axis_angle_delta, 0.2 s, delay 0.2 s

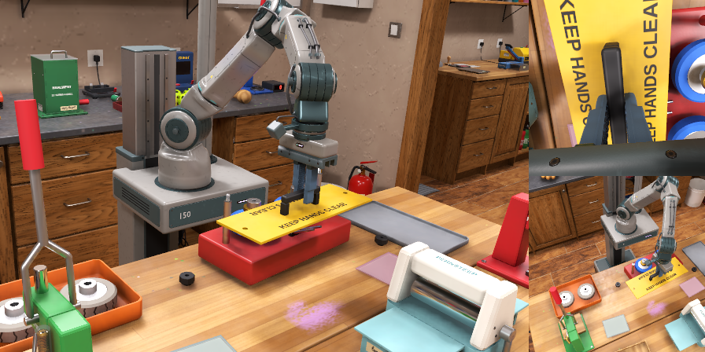R 584 -54 201, 1 0 -100, -99 -12 -1, 15. Base. Camera 1319 -788 599, -72 61 -33, 63 77 7

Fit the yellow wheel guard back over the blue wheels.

position: -9.3 4.5 2.8; rotation: -0.91 0.40 0.00 0.5; gripper: 0.0
base: 0.0 0.0 0.0
